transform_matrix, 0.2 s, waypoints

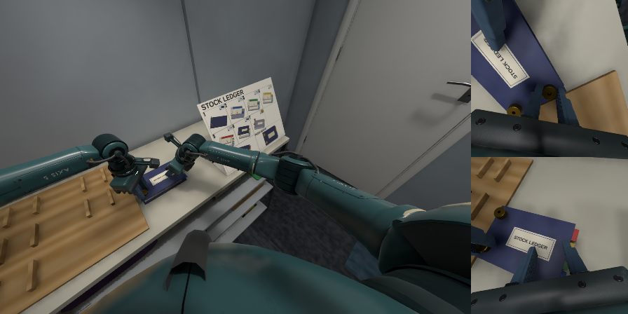R 570 143 42, 33 56 -76, 86 -50 0, 44. L 482 238 42, 1 1 -100, -97 25 -1, 24. Base. Camera 109 -17 522, 70 -15 -70, -21 -98 0
right matrix: 0.384 0.864 0.327 0.570 0.659 -0.504 0.558 0.143 0.647 0.001 -0.763 0.042; gripper: 0.044
left matrix: -0.248 -0.969 0.008 0.482 -0.969 0.248 0.011 0.238 -0.012 -0.005 -1.000 0.042; gripper: 0.024
base: 0.000 0.000 0.000

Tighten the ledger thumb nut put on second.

right matrix: 0.384 0.864 0.325 0.570 0.663 -0.503 0.554 0.143 0.642 0.003 -0.767 0.039
left matrix: -0.717 -0.697 0.005 0.482 -0.697 0.717 0.009 0.238 -0.010 0.003 -1.000 0.042; gripper: 0.009
